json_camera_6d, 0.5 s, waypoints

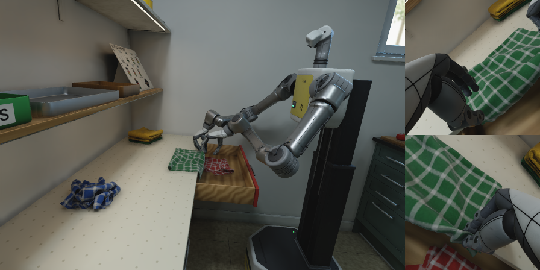R -7 96 1509, 17 95 24, -98 16 8, 0, tips 16 39 136, 26 53 135, 6 55 137, -11 52 131. L 44 91 1243, -24 93 29, 95 29 -14, 35, tips 14 -25 134, 25 -76 136, 7 -76 135, -11 -77 131. Base. Camera 1313, 7 -96 -26
{"right": {"position": [-0.007, 0.096, 1.509], "rotation": [-0.040, 0.255, -0.966, -0.984, 0.157, 0.082], "gripper": 0.000, "thumb": [0.016, 0.039, 0.136], "index": [0.026, 0.053, 0.135], "middle": [0.006, 0.055, 0.137], "ring": [-0.011, 0.052, 0.131]}, "left": {"position": [0.044, 0.091, 1.243], "rotation": [0.214, -0.244, 0.946, 0.947, 0.289, -0.140], "gripper": 0.035, "thumb": [0.014, -0.025, 0.134], "index": [0.025, -0.076, 0.136], "middle": [0.007, -0.076, 0.135], "ring": [-0.011, -0.077, 0.131]}, "base": [0.000, 0.000, 0.000]}

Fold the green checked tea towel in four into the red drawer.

{"right": {"position": [-0.008, 0.097, 1.509], "rotation": [-0.040, 0.255, -0.966, -0.984, 0.156, 0.082], "gripper": 0.000, "thumb": [0.018, 0.056, 0.131], "index": [0.023, 0.045, 0.132], "middle": [0.006, 0.048, 0.133], "ring": [-0.011, 0.052, 0.131]}, "left": {"position": [0.044, 0.091, 1.243], "rotation": [0.214, -0.243, 0.946, 0.947, 0.289, -0.140], "gripper": 0.035, "thumb": [0.015, -0.024, 0.135], "index": [0.025, -0.076, 0.136], "middle": [0.007, -0.076, 0.135], "ring": [-0.011, -0.076, 0.131]}, "base": [0.000, 0.000, 0.000]}
